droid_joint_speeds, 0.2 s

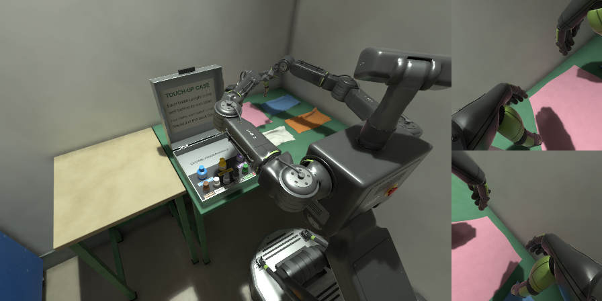R joints 90 24 -78 50 79 -54 6, 726 -158 920, 12 6 -99, 93 35 14, 81, tips 15 -1 125, 21 94 126, 4 94 125, -12 95 122, -28 96 107. L joints 98 8 -95 61 58 -70 62, 678 24 922, 13 7 -99, -99 -4 -13, 81, tips 15 1 124, 21 -94 126, 4 -95 125, -12 -95 122, -28 -96 106. Torso joints 295. Base. Camera -174 530 1497, 65 -34 -68, -47 -88 -1

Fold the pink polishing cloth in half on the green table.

[-0.10, -0.01, -0.04, 0.08, -0.07, -0.03, 0.11, 0.16, 0.000, 0.000, 0.000, 0.000, 0.000, 0.000, 0.000, 0.000, 0.000, 0.000, 0.000, 0.000, 0.000, 0.000, 0.000, -0.16, -0.04, 0.01, -0.22, 0.04, 0.09, -0.17, 0.16, 0.000, 0.000, 0.000, 0.000, 0.000, 0.000, 0.000, 0.000, 0.000, 0.000, 0.000, 0.000, 0.000, 0.000, 0.000, 0.000, 0.000, 0.000, 0.00]
